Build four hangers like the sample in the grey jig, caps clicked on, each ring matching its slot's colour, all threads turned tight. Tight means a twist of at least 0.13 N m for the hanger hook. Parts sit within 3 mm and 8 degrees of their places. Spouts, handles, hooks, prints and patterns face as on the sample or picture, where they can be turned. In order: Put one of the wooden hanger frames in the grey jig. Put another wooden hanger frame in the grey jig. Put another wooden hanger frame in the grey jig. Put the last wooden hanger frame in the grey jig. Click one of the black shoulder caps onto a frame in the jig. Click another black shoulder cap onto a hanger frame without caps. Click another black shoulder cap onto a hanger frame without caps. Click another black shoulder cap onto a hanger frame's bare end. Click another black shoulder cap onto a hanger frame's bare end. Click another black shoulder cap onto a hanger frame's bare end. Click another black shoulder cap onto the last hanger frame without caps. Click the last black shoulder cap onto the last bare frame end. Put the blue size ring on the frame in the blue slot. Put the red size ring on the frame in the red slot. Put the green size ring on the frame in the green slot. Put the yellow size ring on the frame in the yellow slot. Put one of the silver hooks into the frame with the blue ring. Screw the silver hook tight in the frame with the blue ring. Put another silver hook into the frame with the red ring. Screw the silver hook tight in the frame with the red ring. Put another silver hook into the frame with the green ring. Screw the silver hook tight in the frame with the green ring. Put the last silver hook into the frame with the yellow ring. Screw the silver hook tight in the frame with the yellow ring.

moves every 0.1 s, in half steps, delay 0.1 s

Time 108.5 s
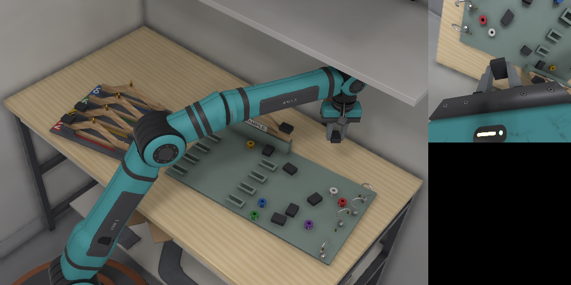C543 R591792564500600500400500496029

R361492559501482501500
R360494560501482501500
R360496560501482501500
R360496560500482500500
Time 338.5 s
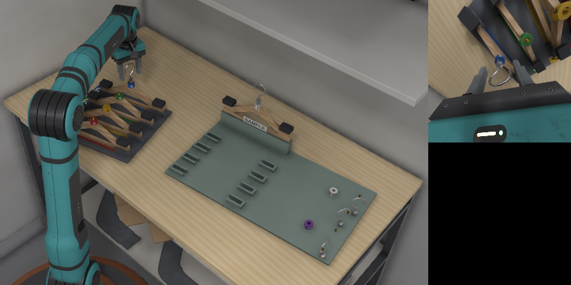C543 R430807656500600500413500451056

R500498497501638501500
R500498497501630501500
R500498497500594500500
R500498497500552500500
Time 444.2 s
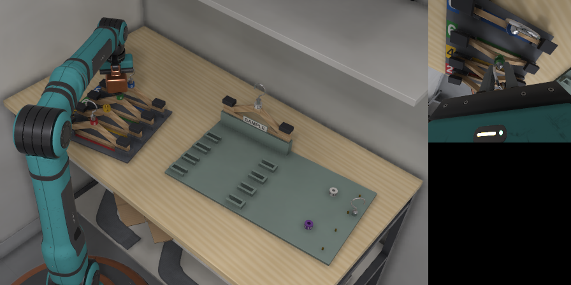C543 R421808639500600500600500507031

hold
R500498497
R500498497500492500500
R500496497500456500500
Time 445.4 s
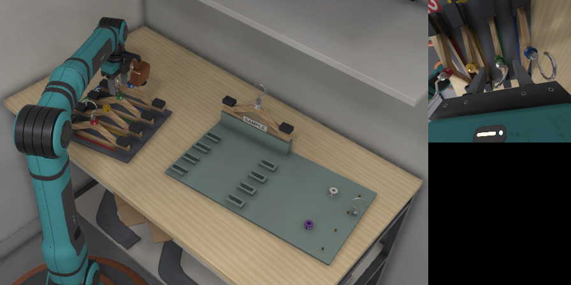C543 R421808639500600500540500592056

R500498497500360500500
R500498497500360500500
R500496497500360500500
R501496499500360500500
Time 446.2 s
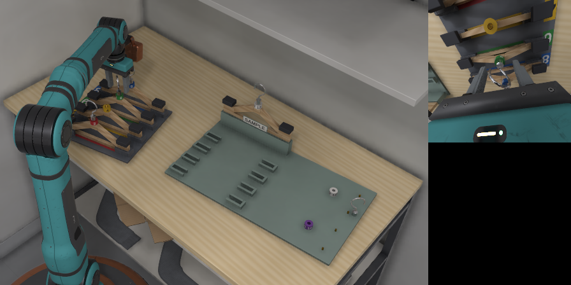C543 R421808639500600499410500543056

R500498497501494501460
R500498497501500499460
R500498497501500499460
R500496497500500500474
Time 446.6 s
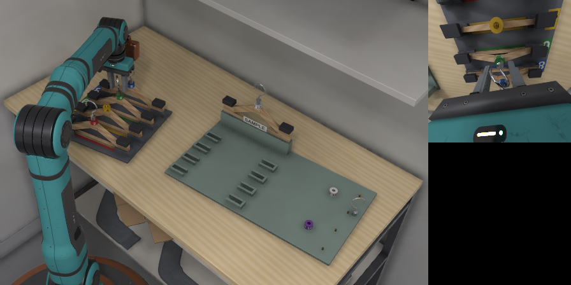C543 R421808639500600500406500535026

R500496497500500500500
hold
hold
hold
R501498499500542500508
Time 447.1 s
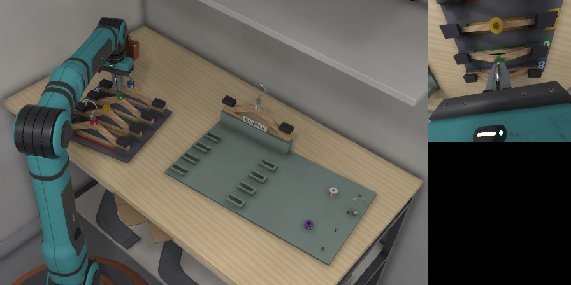C543 R421808639500600500406500535003

R501500499500584500500
R501500499500618500500
R500502497500630500500
R500502497500632500500
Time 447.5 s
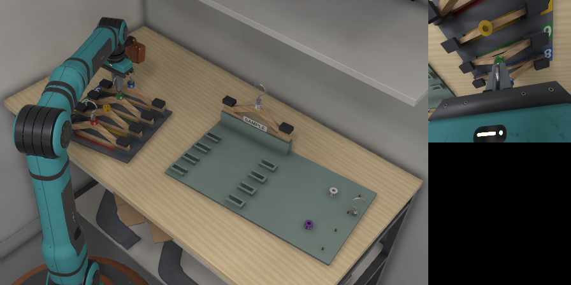C543 R421808639500600500425500566004

R500502497500634500500
R503502497500634500500
R503502497500634500500
R503502497500634500500
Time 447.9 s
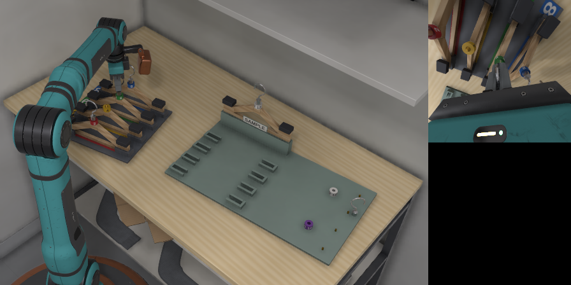C543 R421808639500600500491500600004

R503502497501626501500
R502502496501592501500
R502502496501552501500
R502502496499522501508
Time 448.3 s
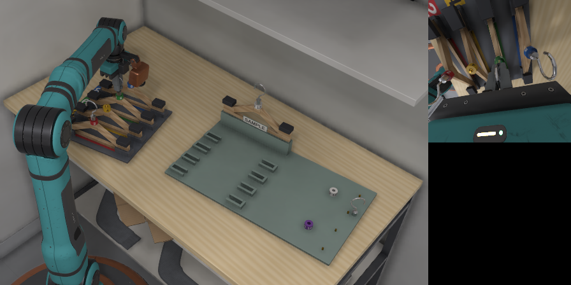C543 R421808639500600501556499583006

hold
R503502497499506501508
hold
R502502496500502500500
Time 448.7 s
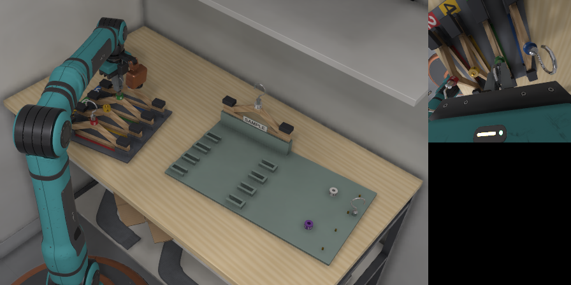C543 R421808639500600500564500577007

hold
hold
R502502496500502500524
hold
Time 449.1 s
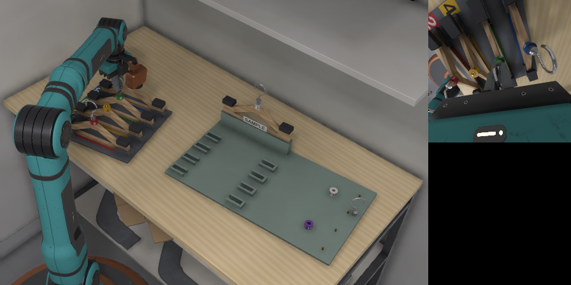C543 R421808639500600500564500577018

hold
hold
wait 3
R501482499
R501464499
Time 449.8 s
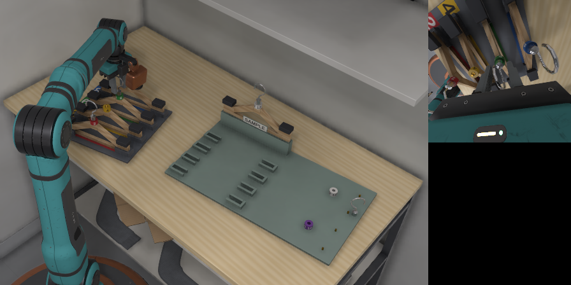C543 R421809639500600500565500576031

R500442497
R500432497
R500438497504500504500
R503454494507500510500
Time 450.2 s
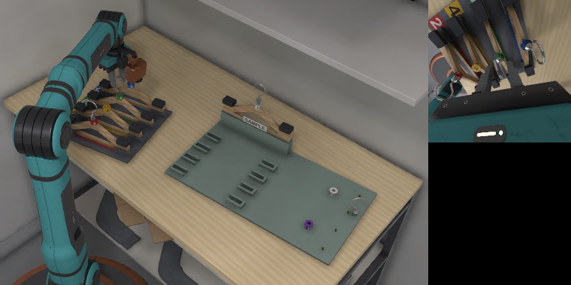C543 R421800639500600501565500576031

R513472485513500518500
R522486477520502525508
R525508477527504530500
R518530481531504534500
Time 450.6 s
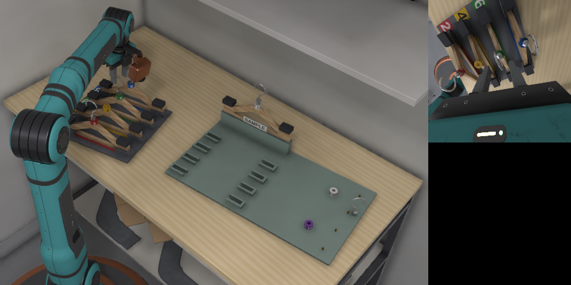C543 R423796637490599509565500576039

R510548491532504536500
R503554494531504534500
R500548500526504528500
R499536501517502519500
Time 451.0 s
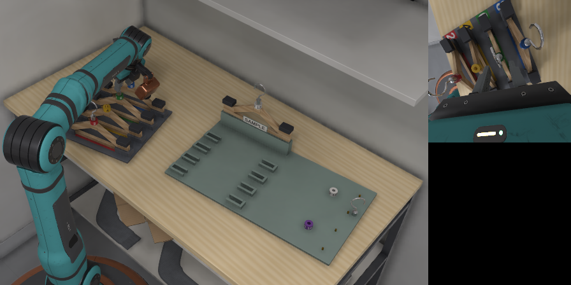C543 R425804635471592526567500575039

R496528504509502510500
R490528507
R487532509
R484538512
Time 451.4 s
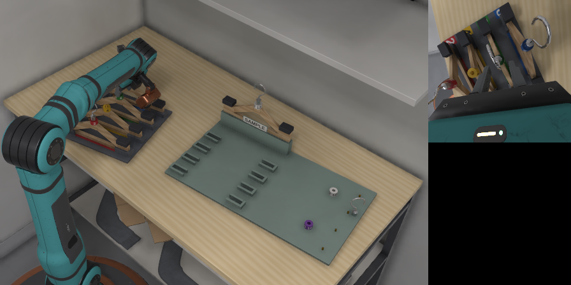C543 R424809636465588531567500574039

R484536512
R485532511
R490520507
hold
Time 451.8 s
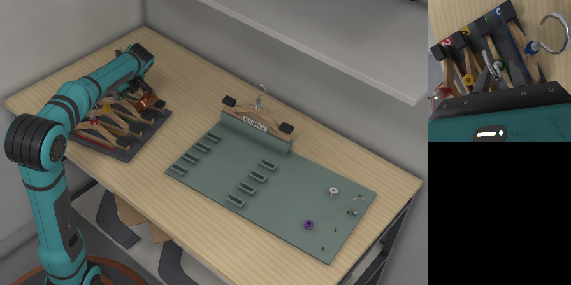C543 R422815639466589531567500574039

hold
hold
R500498497501500501460
hold
hold
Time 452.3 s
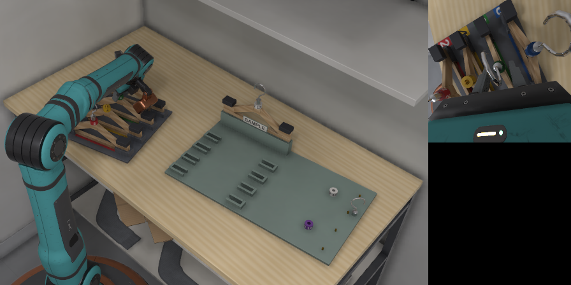C543 R421816639465588531567500574036

hold
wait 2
R499498499500504500500
R499498499500512500500
R499498499500522500500
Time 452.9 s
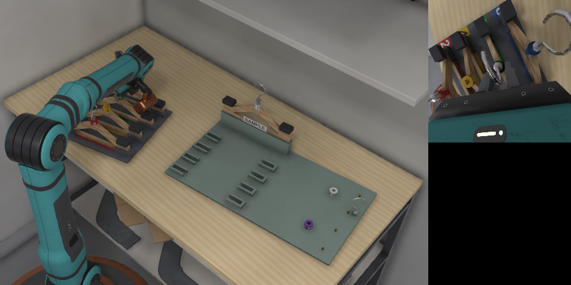C543 R421816639465588532568500573023

R499498499500530500500
R500498497500528500500
R500498497501524499500
hold
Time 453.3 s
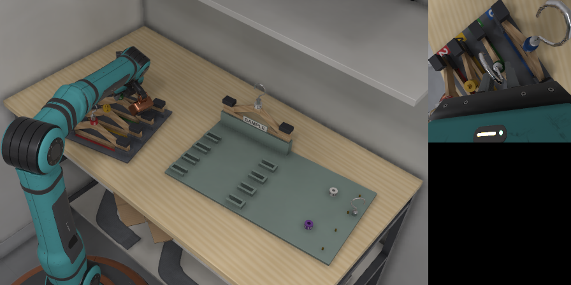C543 R421816639470588537578500562023

R499498499500506500517
R500498500500502500500
hold
hold
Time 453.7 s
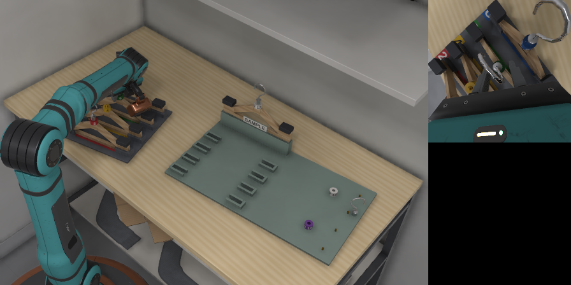C543 R421817639472588538581500559040

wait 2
R500490494
R505480490
R509464483
R514452479
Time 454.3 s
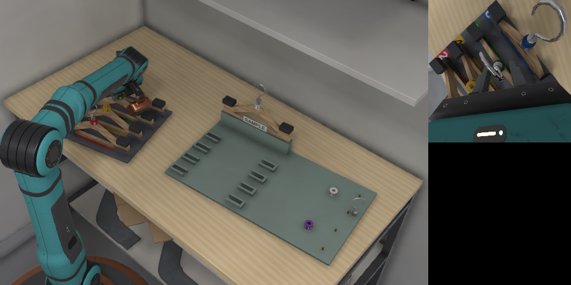C543 R422815638473588538581500559040

R512454478
R511464482
R506478489
hold
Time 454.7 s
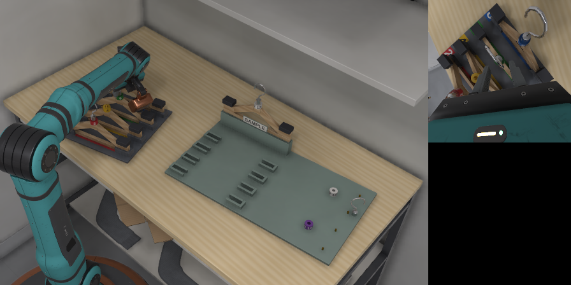C543 R424808635473588538581500559040

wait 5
R499498499
hold
hold
R499484499
R500470497
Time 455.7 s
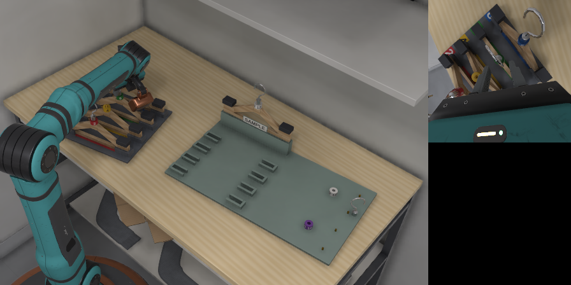C543 R424808635473588538581500559040

R509460492
R522458485499498499500
R552464469497496497500
R580474451493492495492
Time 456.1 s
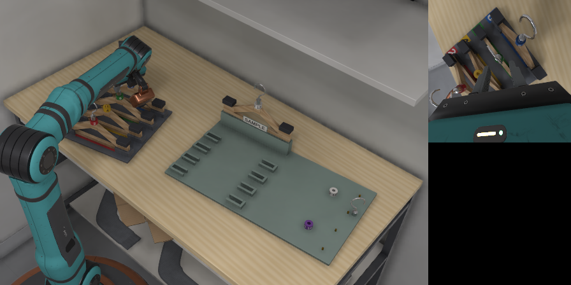C543 R426802634473588538581500559040

R606484436493492495500
R619490429493490495500
R627494425493490493500
R628496424493490493500
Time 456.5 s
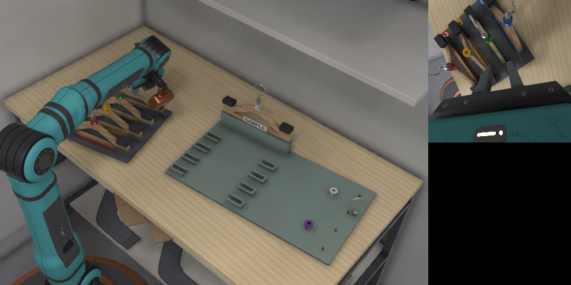C543 R443799624473590533578500563032

R628498424493492493500
R630500423492492494500
R630500423492492494500
R630500423492492494500
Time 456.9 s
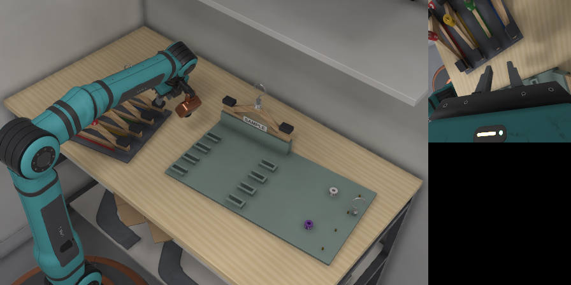C543 R464799612474592529574500567032

R628500421493490493500
R628500424493490493500
R628500424493490493500
R630500423492492491500
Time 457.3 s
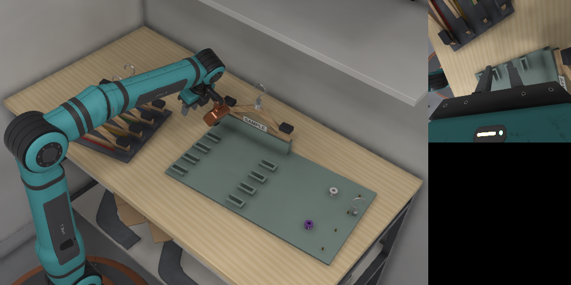C543 R485799599476594524571500571032

R630500423492492491500
R630498423493492493500
R628500424493490493500
R628500424493490493500
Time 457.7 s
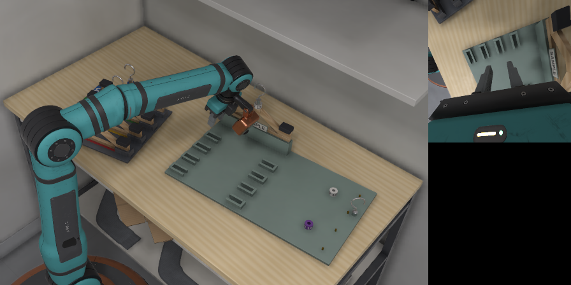C543 R506799587479596519567500574032

R628500424493490493500
R628500424493492493500
R630498425495492491500
R630500425493492490500
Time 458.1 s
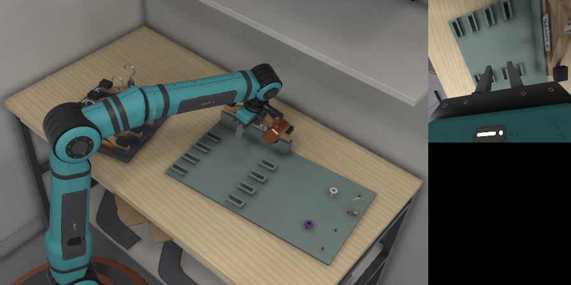C543 R527799574481597515563500578032

R630500425493490490500
R628500424495490491500
R628500424495490491500
R628498424493492493500
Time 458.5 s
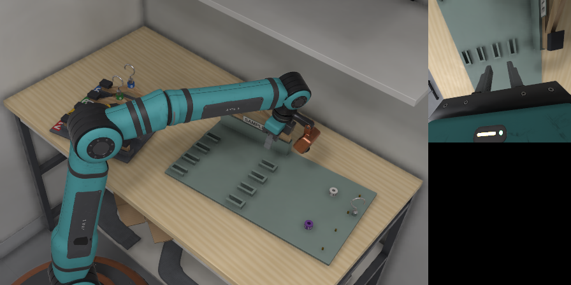C543 R548800562485598511559500581032

R630498425493492493500
R630498425495492491500
R630500425495490491500
R627500425495490491500
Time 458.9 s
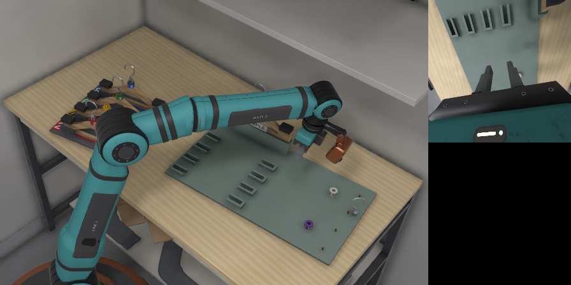C543 R570800550488599508555500584032

R627502425495490491500
R627508425495490491500
R625518427493490490500
R619532429495490488500
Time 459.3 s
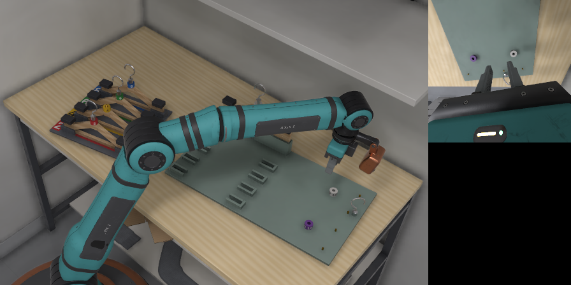C543 R591801537492600504550500587032

R606554439495490488500
R586570449495490488500
R557570467495492491500
R529558482497494494500
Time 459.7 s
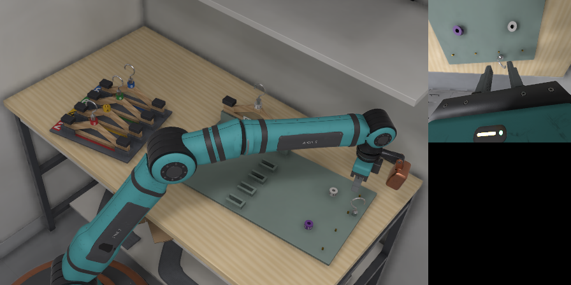C543 R609810528498600501545500589032

R510534491
R502516496
hold
hold
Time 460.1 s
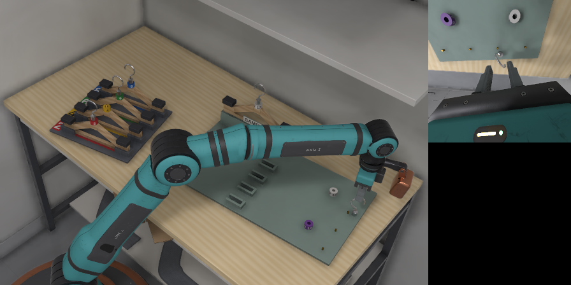C543 R611816526499600500543500590032

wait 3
R496496501
hold
R496494501
hold
hold
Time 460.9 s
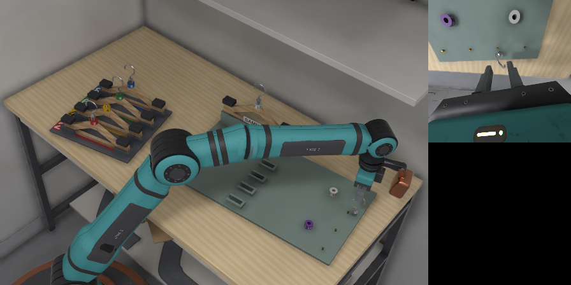C543 R611816526500600500543500590032

hold
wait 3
R497504497499496499500
R499510499499490499500
R497524500500480500500
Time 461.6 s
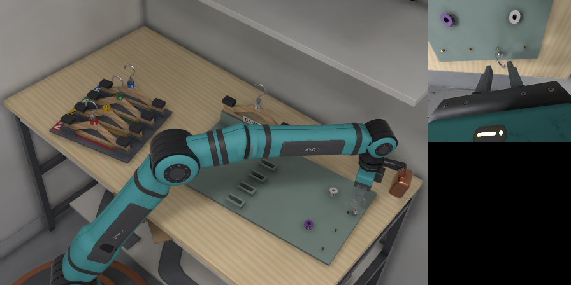C543 R611816526500600500542500591032

R497538500500470500500
R497550500500462500500
R500556500500458500500
R500556500500458500500
